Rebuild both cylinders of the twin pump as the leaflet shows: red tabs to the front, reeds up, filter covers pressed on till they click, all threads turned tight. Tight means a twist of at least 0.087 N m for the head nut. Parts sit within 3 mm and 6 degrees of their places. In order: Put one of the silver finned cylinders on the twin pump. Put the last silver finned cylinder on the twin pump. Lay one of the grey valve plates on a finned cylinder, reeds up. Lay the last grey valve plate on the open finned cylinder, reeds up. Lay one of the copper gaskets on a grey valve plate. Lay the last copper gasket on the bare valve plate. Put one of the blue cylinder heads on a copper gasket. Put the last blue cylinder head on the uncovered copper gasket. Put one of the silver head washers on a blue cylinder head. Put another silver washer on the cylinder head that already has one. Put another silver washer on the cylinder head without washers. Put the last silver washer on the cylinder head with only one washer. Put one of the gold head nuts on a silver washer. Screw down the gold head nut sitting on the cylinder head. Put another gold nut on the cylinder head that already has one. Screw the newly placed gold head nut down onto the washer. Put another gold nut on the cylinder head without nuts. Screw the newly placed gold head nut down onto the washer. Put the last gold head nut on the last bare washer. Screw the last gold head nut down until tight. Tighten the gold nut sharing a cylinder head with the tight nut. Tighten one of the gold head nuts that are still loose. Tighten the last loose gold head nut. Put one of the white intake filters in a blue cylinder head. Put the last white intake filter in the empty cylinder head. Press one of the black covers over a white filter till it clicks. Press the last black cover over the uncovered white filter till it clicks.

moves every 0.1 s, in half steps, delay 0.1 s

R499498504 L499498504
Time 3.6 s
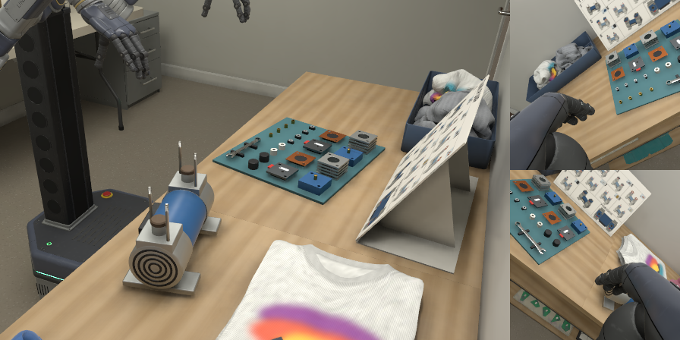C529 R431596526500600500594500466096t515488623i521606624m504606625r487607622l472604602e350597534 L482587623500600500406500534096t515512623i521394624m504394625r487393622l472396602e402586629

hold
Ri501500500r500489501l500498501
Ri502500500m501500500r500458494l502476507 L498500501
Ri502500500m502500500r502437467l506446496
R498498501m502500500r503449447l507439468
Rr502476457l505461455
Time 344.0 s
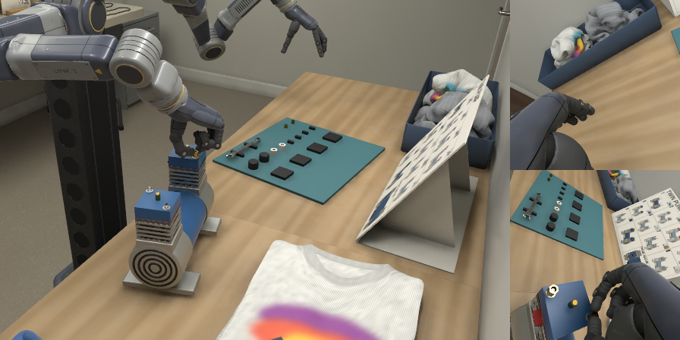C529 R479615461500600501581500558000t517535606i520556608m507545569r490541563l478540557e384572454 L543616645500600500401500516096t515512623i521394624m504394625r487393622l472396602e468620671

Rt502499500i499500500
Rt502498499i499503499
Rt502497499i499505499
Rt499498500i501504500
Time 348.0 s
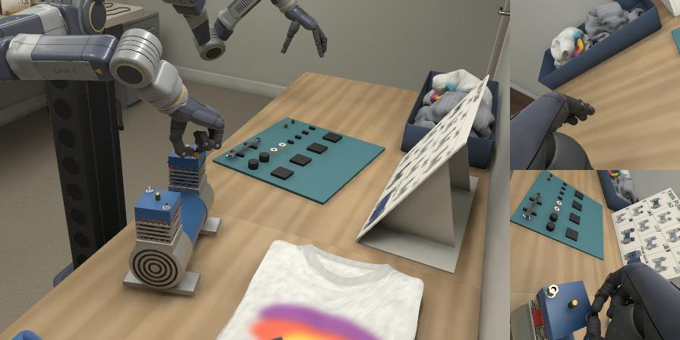C529 R479615461500600501581500558000t518535606i519555608m507545569r490541563l478540557e384572454 L543616645500600500401500516096t515512623i521394624m504394625r487393622l472396602e468620671

Rt502498499i499504499
Ri499505499
Rt498498500i502503500
Rt493499500i505501500
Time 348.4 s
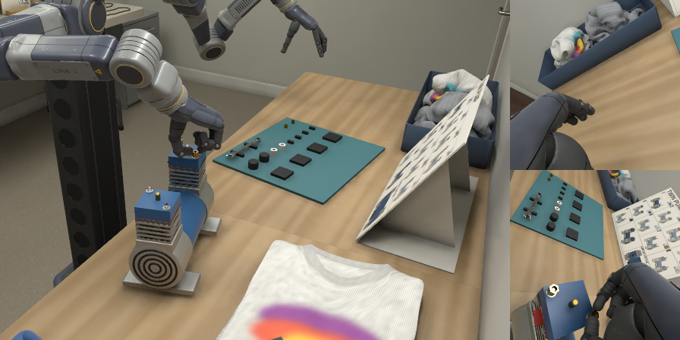C529 R478615461500600501581500558004t520533605i518560607m507545569r490541563l478540557e384572454 L543616645500600500401500516096t515512623i521394624m504394625r487393622l472396602e468620671

Rt490501500i508498500
Rt491502500i507497500
Rt496503500i504495500
Rt501505500i499494499
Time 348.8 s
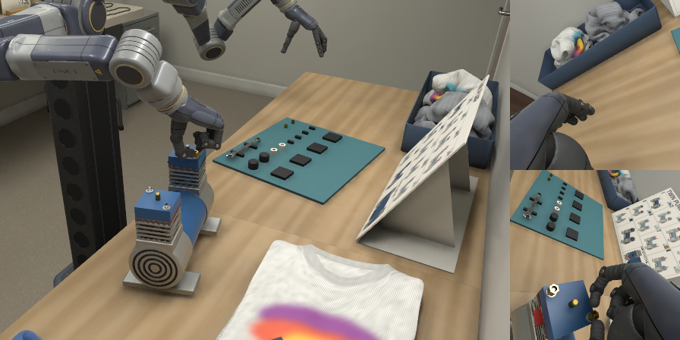C529 R479615461500600501581500558002t510534605i527558608m507545569r490541563l478540557e384572454 L543616645500600500401500516096t515512623i521394624m504394625r487393622l472396602e468620671

Rt505507499i496492498
Rt505506499i495494498
Rt505505498
hold
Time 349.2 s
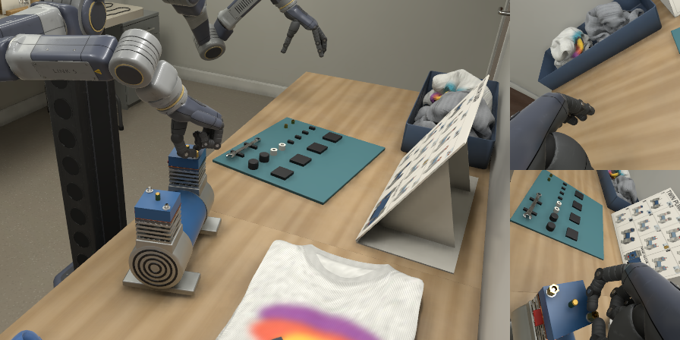C529 R478615461500600501581499558000t511537607i525554608m507545569r490541563l478540557e384572454 L543616645500600500401500516096t515512623i521394624m504394625r487393622l472396602e468620671

Rt505505497
Rt505505497i497495497
Rt505505497
Rt505506496i497495496
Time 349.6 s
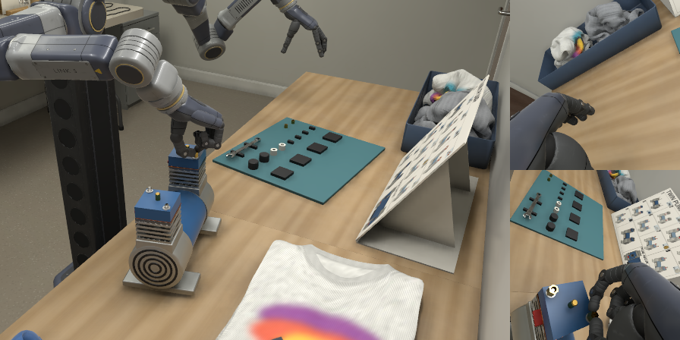C529 R479615461500600501581499559000t515535607i522555609m507545569r490541563l478540557e384572454 L543616645500600500401500516096t515512623i521394624m504394625r487393622l472396602e468620671

Rt504506497i498495497
Rt504506497
Rt502500499i499500499
Rt502499499i500503499
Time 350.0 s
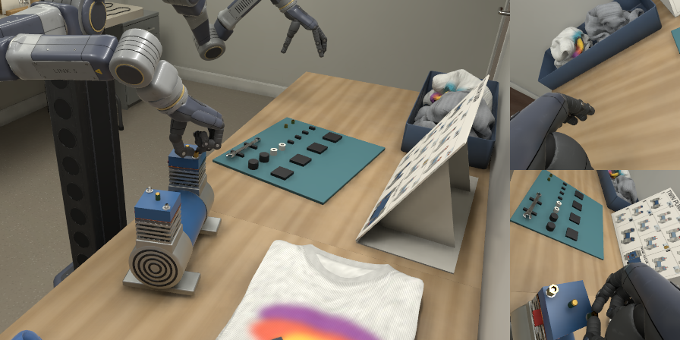C529 R479615461500600501581500558000t518535606i519556609m507545569r490541563l478540557e384572454 L543616645500600500401500516096t515512623i521394624m504394625r487393622l472396602e468620671

Rt502497499i500505499
Rt499498500
Rt496499500i504502500
Rt491501500i507499500
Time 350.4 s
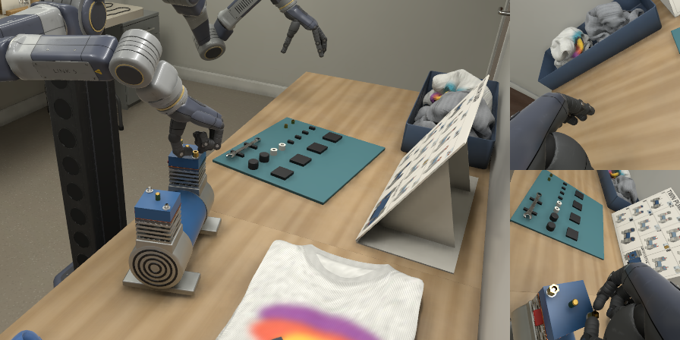C529 R478615461500600501581500558005t519533605i519560607m507545569r490541563l478540557e384572454 L543616645500600500401500516096t515512623i521394624m504394625r487393622l472396602e468620671

Rt490502500i508497500
Rt494502500i505496500
Rt499504500i500494500
Rt504506499i497492498
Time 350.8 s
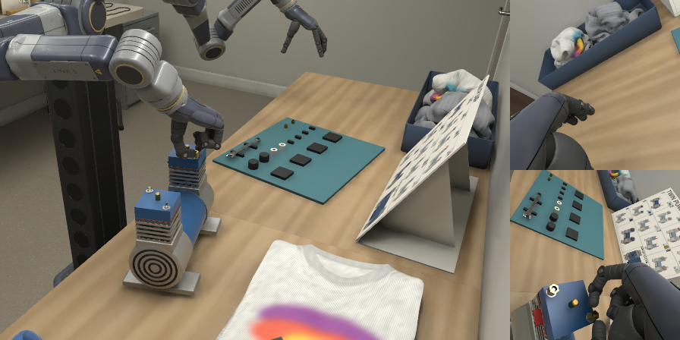C529 R479615461500600501581500558002t509535605i527557608m507545569r490541563l478540557e384572454 L543616645500600500401500516096t515512623i521394624m504394625r487393622l472396602e468620671

Rt505508498i496492497
Rt505505499i497495498
Rt505505498
Rt506504498i496496497
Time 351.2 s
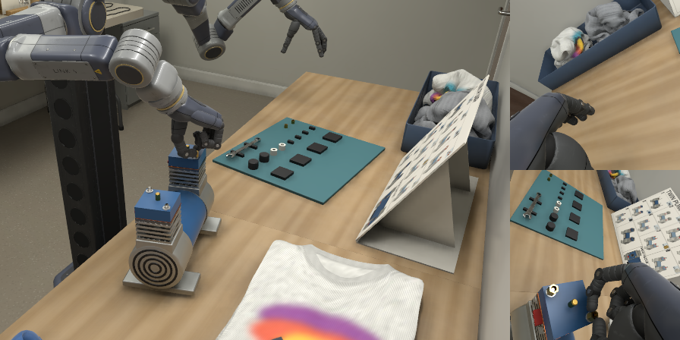C529 R479615461500600501581499558000t511537606i526554608m507545569r490541563l478540557e384572454 L543616645500600500401500516096t515512623i521394624m504394625r487393622l472396602e468620671

hold
Rt506505497i496495496
Rt506505497i497495497
Ri497495497
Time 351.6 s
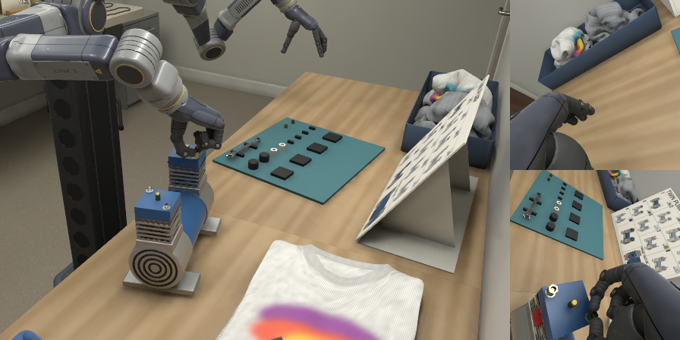C529 R479615461500600501581500559000t515536606i522555608m507545569r490541563l478540557e384572454 L543616645500600500401500516096t515512623i521394624m504394625r487393622l472396602e468620671

Rt505506497
hold
Rt502504498i501496497
Rt502501499i500501499
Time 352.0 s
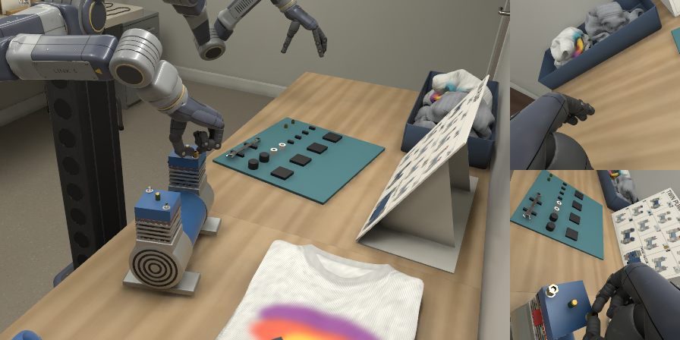C529 R479615461500600501581500558000t518535606i519556608m507545569r490541563l478540557e384572454 L543616645500600500401500516096t515512623i521394624m504394625r487393622l472396602e468620671

Rt502498499i500505499
Rt501497500
hold
Rt498499500
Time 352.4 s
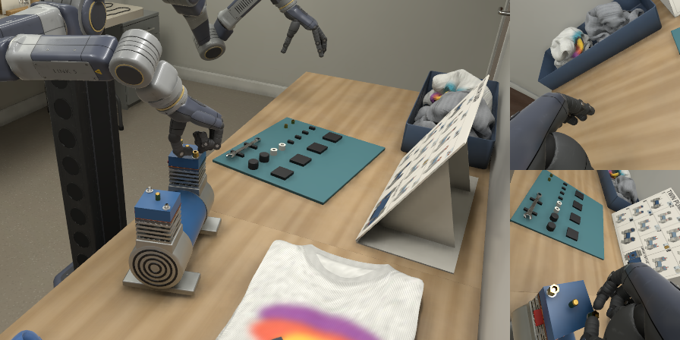C529 R478615461500600501581500558005t519533606i519561607m507545569r490541563l478540557e384572454 L543616645500600500401500516096t515512623i521394624m504394625r487393622l472396602e468620671

Ri501500500
Rt501500500i500501500
Rt500499501m500499502r500500501
Rt499499501i499502500m499499505r500500502l500500502
hold
Rt499505500i500496500r500499502l501499502
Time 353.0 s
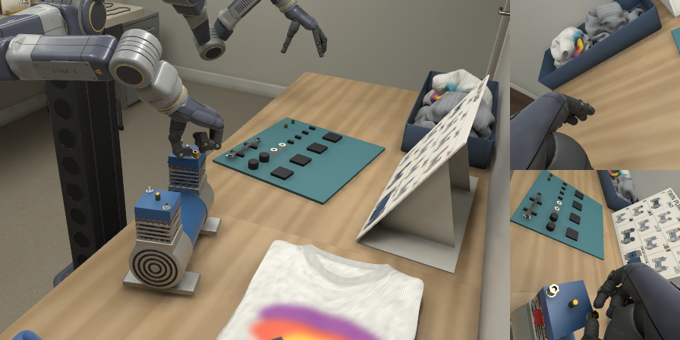C529 R479615461500600501581500558006t518532606i518562607m506544573r490541564l478540558e384572454 L543616645500600500401500516096t515512623i521394624m504394625r487393622l472396602e468620671

Rm500500501
Rt500504500i500495500
Rt500498500i500495500
Rt500497500i500495500
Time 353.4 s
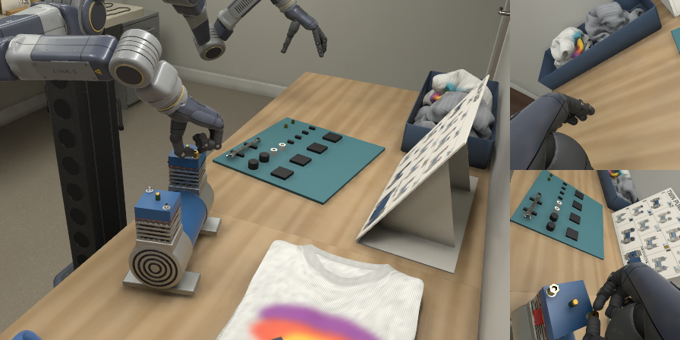C529 R478615461500600501581499558001t518535607i518558608m506543574r490540566l479539559e384572454 L543616645500600500401500516096t515512623i521394624m504394625r487393622l472396602e468620671

Rt500499499i500499499
Rt500503498i500498498m500500498r500501499l500500499
Rt501505498i501497497m500500497r500500497l500500497
Rm500500497
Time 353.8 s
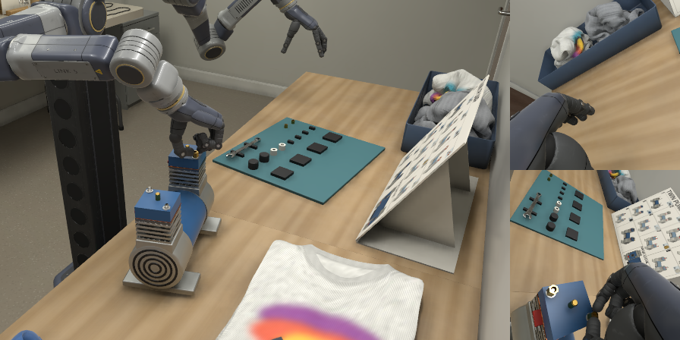C529 R479615461500600501581500558000t518535605i519556607m506544573r490540564l479539558e384572454 L543616645500600500401500516096t515512623i521394624m504394625r487393622l472396602e468620671

Rt501505499i501495498m500500497r500500497
Rm500500497r500500497l501501498
Rt500505498m500500497l501501498
Rm500500497r500500497l501501498
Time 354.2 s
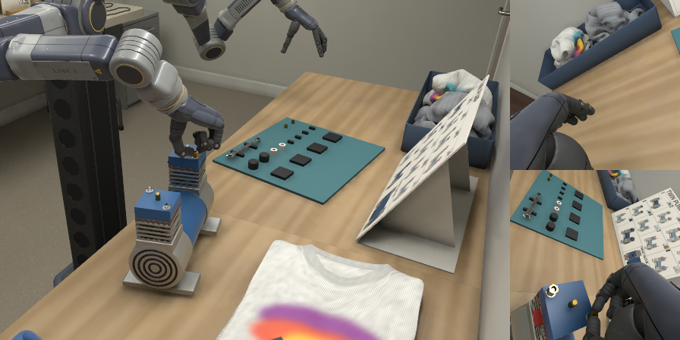C529 R479615461500600501581500558000t518535606i519556608m506544568r491540561l479540555e384572454 L543616645500600500401500516096t515512623i521394624m504394625r487393622l472396602e468620671

Rm500500497l500500498
Rm500500497r500501497l500500498
hold
Rm500500497l500501498
Rm500501498r499501499
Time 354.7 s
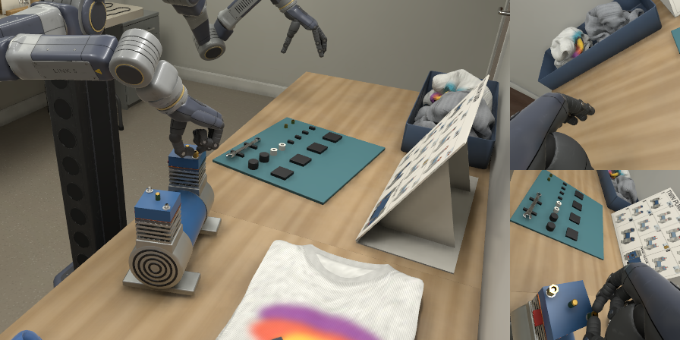C529 R479615461500600501581500558000t518535606i519556608m506544565r491541558l479540553e384572454 L543616645500600500401500516096t515512623i521394624m504394625r487393622l472396602e468620671

hold
hold
Rm500501499r500501499l500501499
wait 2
Rt501504498i501497498m500500501r500499501l500499501
Rt500499500i500504500m500499503r500499502l500499502
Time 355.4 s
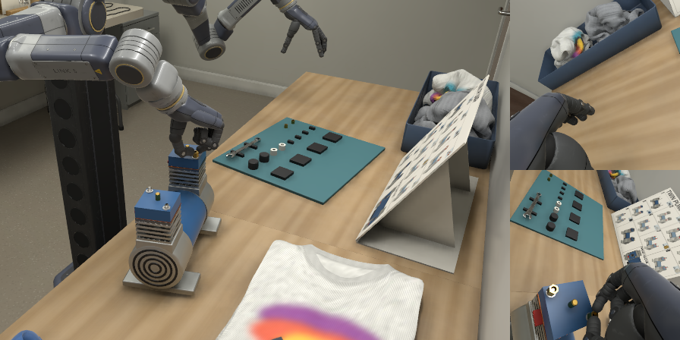C529 R479615461500600501581500558001t518535606i519556608m506545563r490542556l478542551e384572454 L543616645500600500401500516096t515512623i521394624m504394625r487393622l472396602e468620671

Rt500498500i501505500r500499503
Rt497498500i503504500m500500503r500500503l501500502
Rt493499500i506500500m500500502l501500502
Rt491501500i508497500m500500502r500500502
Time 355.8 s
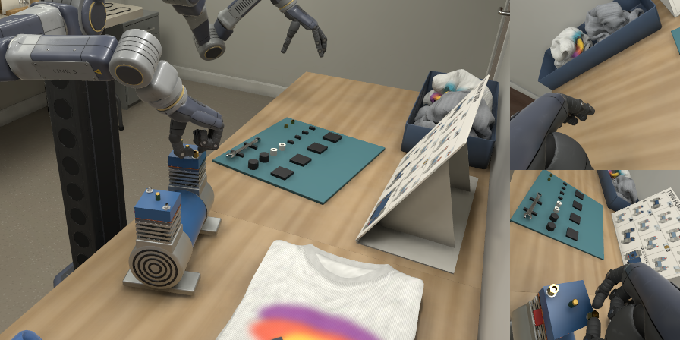C529 R478615461500600501581500558004t515533606i522560607m506545566r490541560l479541554e384572454 L543616645500600500401500516096t515512623i521394624m504394625r487393622l472396602e468620671

Rt493502500i505496500m500500502
Rt498504500i501495500r500500501l500499501
Rt503506499i497493498r500500501
Rt506508498i495492497m500500501
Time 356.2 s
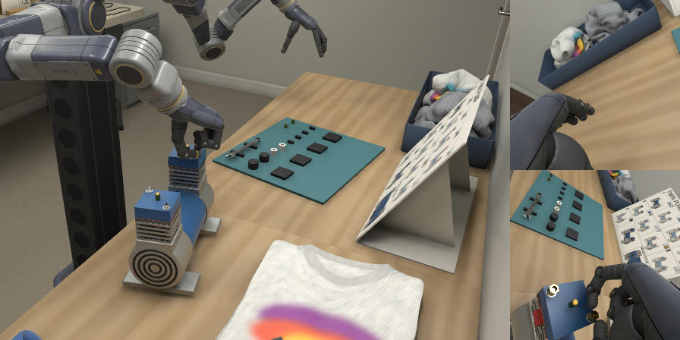C529 R479615461500600501581500558000t509537606i526554607m506545568r490541561l478540555e384572454 L543616645500600500401500516096t515512623i521394624m504394625r487393622l472396602e468620671

Rt506505499r500500501
Rt506505498l501500501
hold
Rt506505497
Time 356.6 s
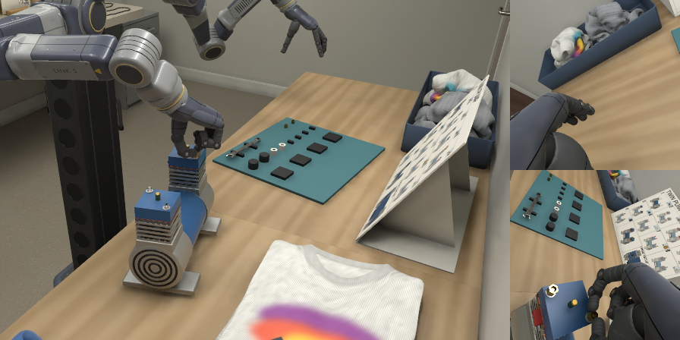C529 R479615461500600501581499558000t512537607i525554608m506545569r490541562l479540556e384572454 L543616645500600500401500516096t515512623i521394624m504394625r487393622l472396602e468620671

Ri497495496m500500501r500500501
Rt506506496i496495496
Rt506506496
hold
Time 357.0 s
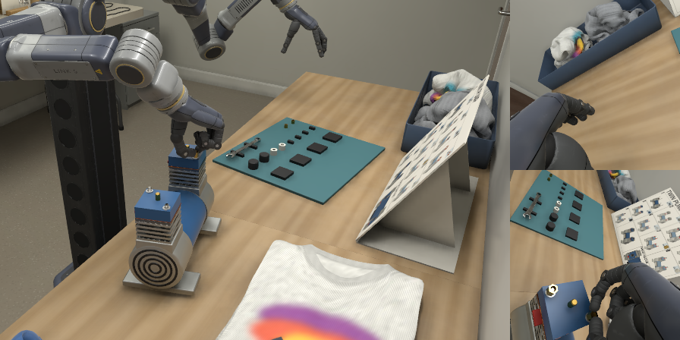C529 R479615461500600501581500558000t516536606i521556608m506545570r490541563l479540556e384572454 L543616645500600500401500516096t515512623i521394624m504394625r487393622l472396602e468620671

Rt505507497i499494497
Rt502499500i498500500
Rt502498500i498503500
Rt501497499i499505499
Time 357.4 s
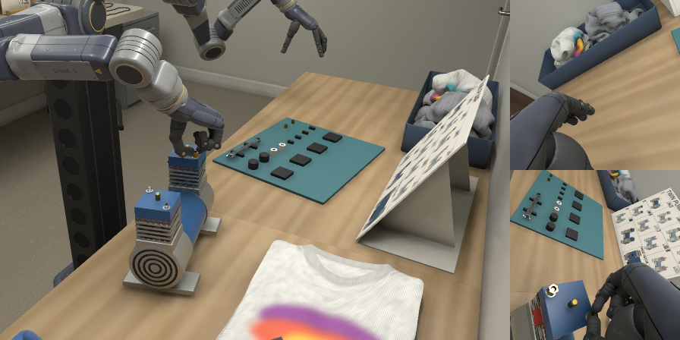C529 R478615461500600501581500559002t518534606i518557608m506545570r490541563l479540556e384572454 L543616645500600500401500516096t515512623i521394624m504394625r487393622l472396602e468620671

Rt499498500i502504500
Rt494499500i505501500
Rt491501500i508498500
Rt491502500i508496499
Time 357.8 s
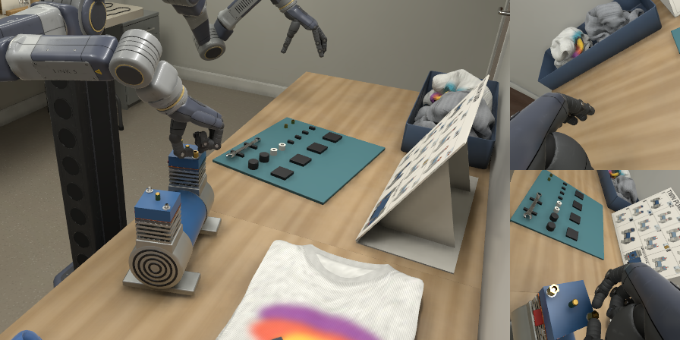C529 R479616461500600501581500558004t513533606i523560608m506545570r490541563l479540556e384572454 L543616645500600500401500516096t515512623i521394624m504394625r487393622l472396602e468620671

Rt495503500i504496499
Rt501505500i499494499
Rt505508498i495492498
Rt506508498i495492498
